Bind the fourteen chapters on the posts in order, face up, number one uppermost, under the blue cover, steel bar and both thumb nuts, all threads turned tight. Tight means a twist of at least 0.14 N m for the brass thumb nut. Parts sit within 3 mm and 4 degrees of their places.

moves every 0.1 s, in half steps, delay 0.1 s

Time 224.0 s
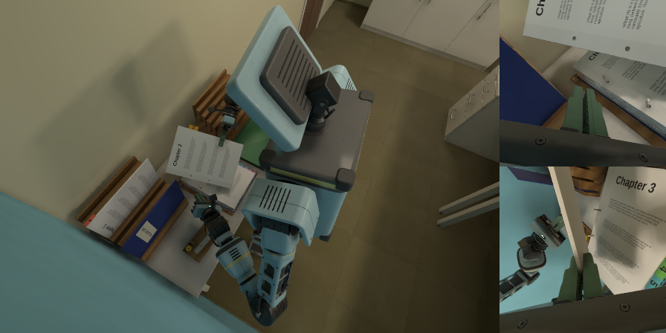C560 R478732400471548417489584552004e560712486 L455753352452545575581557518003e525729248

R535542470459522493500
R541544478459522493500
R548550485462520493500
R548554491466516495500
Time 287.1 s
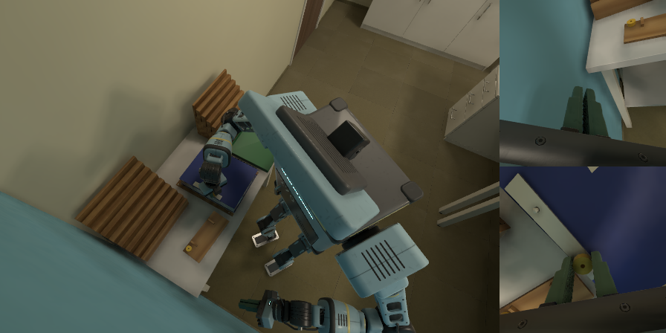C560 R471763358500600500592501539024e494725430 L503753250411544513539557572003e628729236

R503500500500562500500
R501500502500522500500
hold
hold
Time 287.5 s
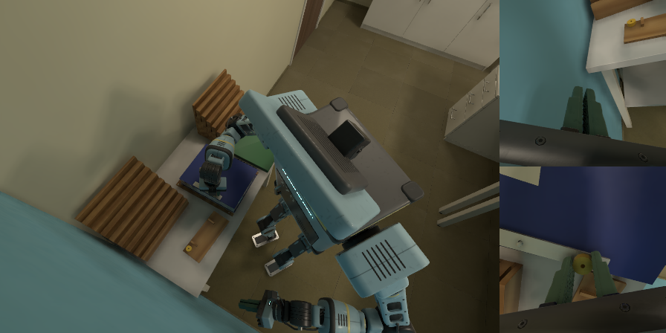C560 R471763358500600500600500502024e497727429 L503753250411544513539557572003e628729236

R503500500500452500510
R503500500500406500500
R500500500500392500500
R497500500500390500500
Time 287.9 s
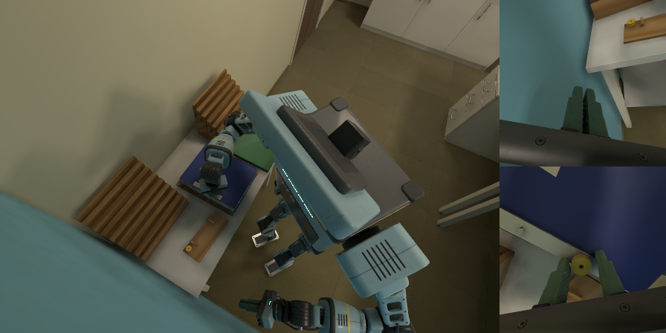C560 R472763359499600500589501545034e492722432 L503753250411544513539557572003e628729236

R499500498499390498500
R500498500499390498500
R500498500500392500500
R500500500500390500500
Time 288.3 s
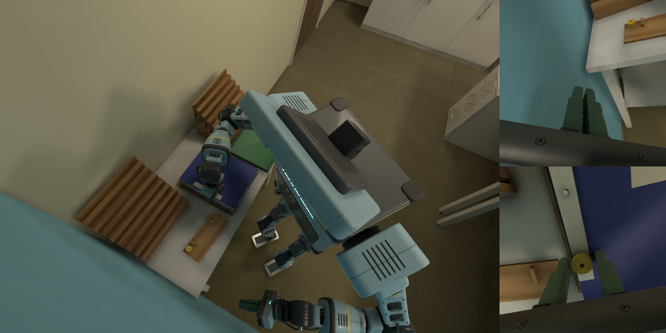C560 R472763359500600500527500596034e486715434 L503753250411544513539557572003e628729236

R500500500500390500500
R500500500500390500500
R500500500500390500500
R499500498500392500500
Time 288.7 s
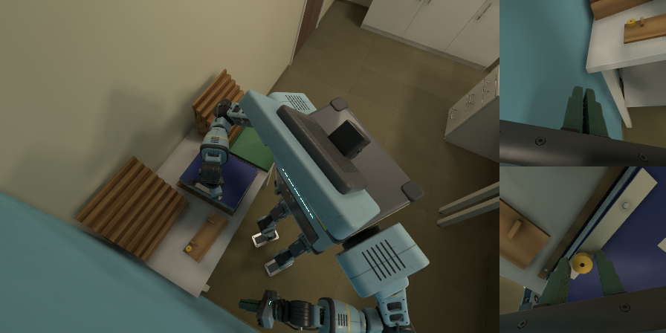C560 R472763359500600500447500585034e482710435 L503753250411544513539557572003e628729236

R499498498500392500500
R500498500500390500500
R500500500500390500500
R500500500500392500500
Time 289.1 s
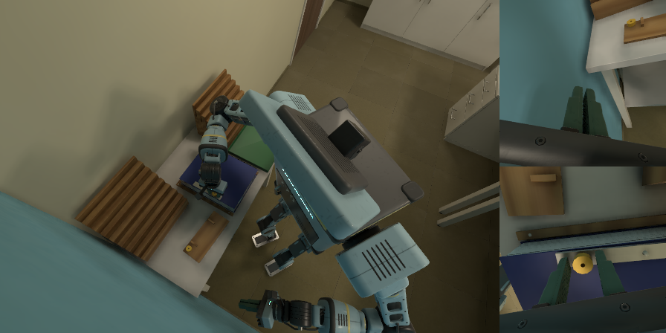C560 R472763359500600500402500518034e479705435 L503753250411544513539557572003e628729236

R500500500500392500500
R500500500500392500500
R500500500500392500500
R500500500500390500500
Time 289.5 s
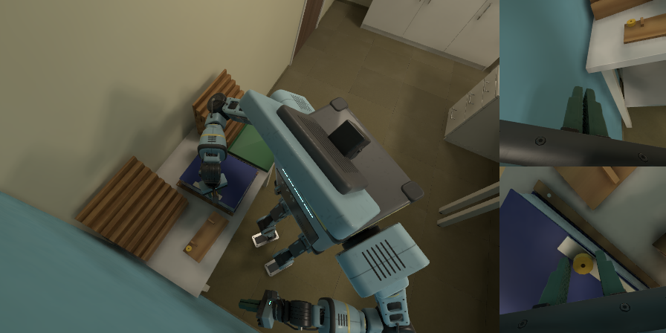C560 R472763359500600500420500440034e476702435 L503753250411544513539557572003e628729236

R500498500500390500500
R500498500500390500500e486480499
R500500500500390500500
R500500500500390500500
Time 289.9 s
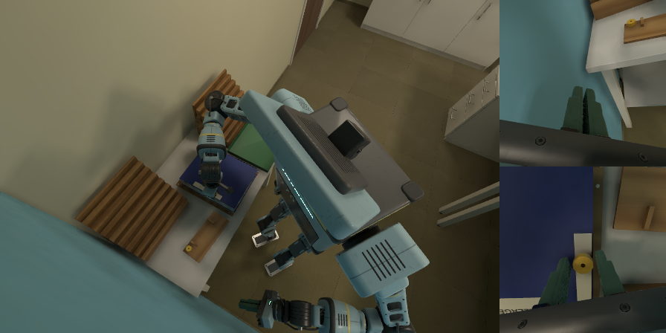C560 R472763359500600500491500400034e474698435 L503753250411544513539557572003e628729236

R500498500500392500500
R500500500500392500500
R500500500500390500500
R500500500500406500482
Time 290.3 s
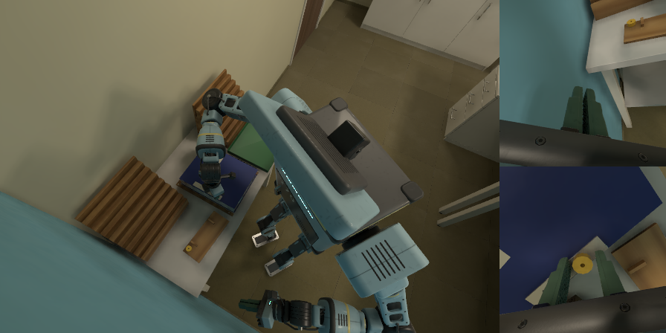C560 R472763359500600500567500426034e472695435 L503753250411544513539557572003e628729236

R500500500500484500500
R500500500500566500500
R500500500500602500500
R500500500500608500500
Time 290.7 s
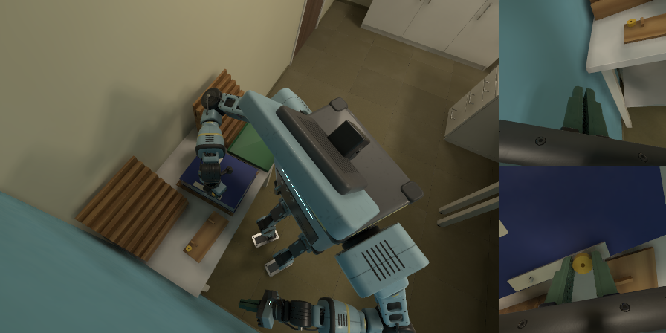C560 R472763359500600500563500422024e473697435 L503753250411544513539557572003e628729236

R500500500500610500500
R500500500500610500500e506508500
R500500500500610500500
R500500500500608500500
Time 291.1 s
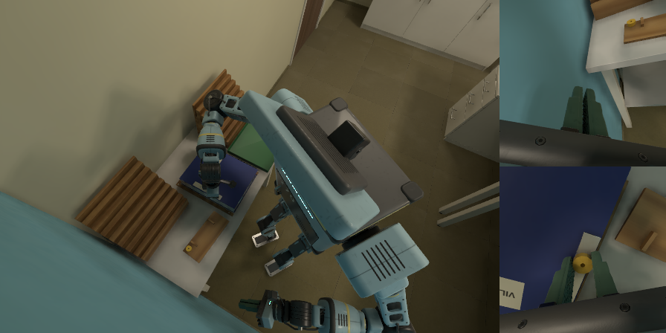C560 R472763359500600500485500401024e474699435 L503753250411544513539557572003e628729236

R500500500500608500500
R500500500500608500500
R500500500500608500500
R500500500500610500500
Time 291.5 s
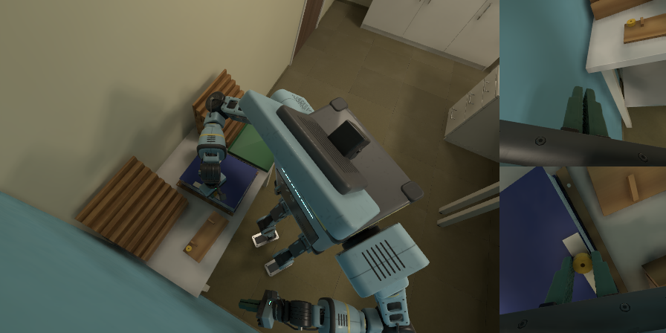C560 R472763359500600500418500443024e477702435 L503753250411544513539557572003e628729236

R500500500500610500500
R501500502500610500500
R501500502500608500500e508512501
R501500502500608500500
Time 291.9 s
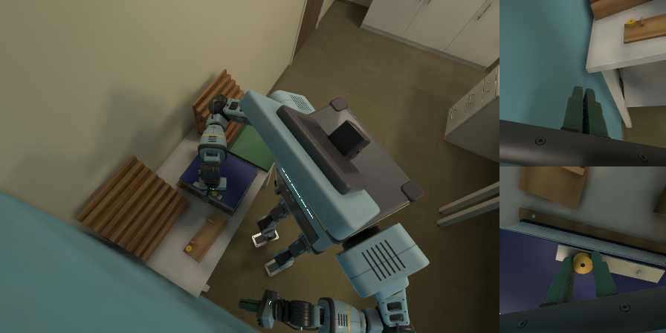C560 R472763359500600500403500523024e479706435 L503753250411544513539557572003e628729236

R501500502500608500500
R501500502500610500500
R501500502502608499500
R501500502502608499500
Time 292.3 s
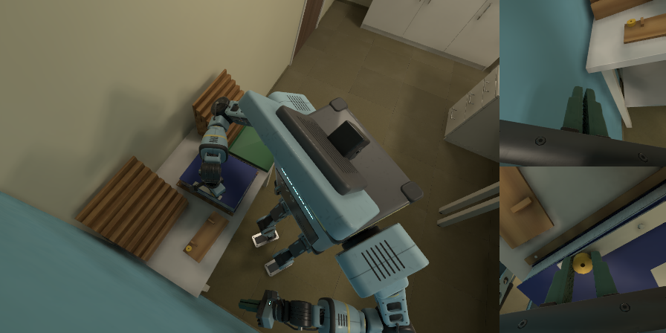C560 R472763359500600500451500587024e482711435 L503753250411544513539557572003e628729236

R501500502500608500500
R501500502500610500500
R501500502500610500500
R501500502500608500500e520524493
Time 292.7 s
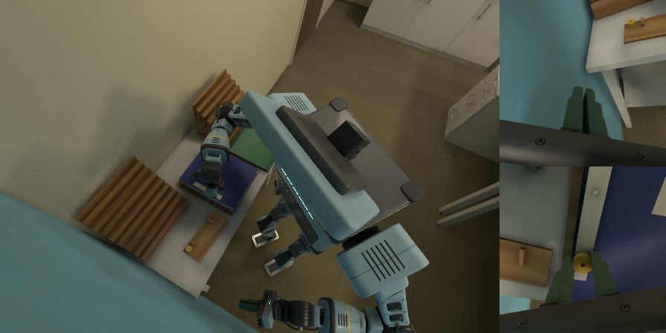C560 R472763358500600500531500595024e487717434 L503753250411544513539557572003e628729236

R501500502500608500500
R501500502500610500500
R501500502502608499500
R501500502502602499500
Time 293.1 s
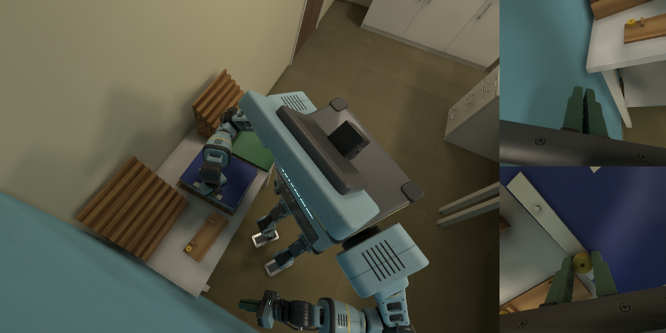C560 R471763358500600500586501551024e491721432 L503753250411544513539557572003e628729236

R501500502500564500500
hold
hold
hold
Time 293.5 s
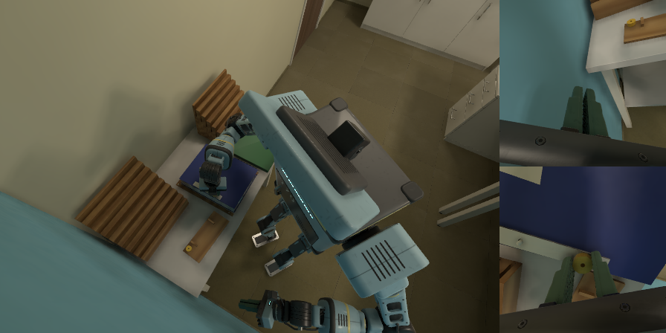C560 R471763358500600499600500504024e496727430 L503753250411544513539557572003e628729236

R501500502500454500510e479478513
R501500502500406500509
R500498500500390500500
R500498497500390500500
